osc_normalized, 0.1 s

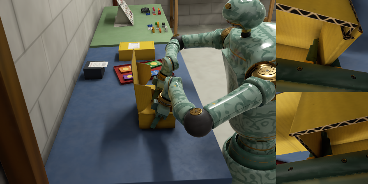R 520 -122 19, 40 0 -92, 0 100 0, 3. L 526 117 26, 42 0 -91, -1 100 0, 19. Base. Camera 523 1128 768, 5 -87 -50, -100 -4 -5

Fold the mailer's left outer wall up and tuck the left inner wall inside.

[0.000, 0.000, 0.000, 0.000, 0.000, 0.000, 0.95, 0.000, 0.001, -0.018, 0.000, 0.000, 0.000, 0.61, 0.000, 0.000, 0.000]
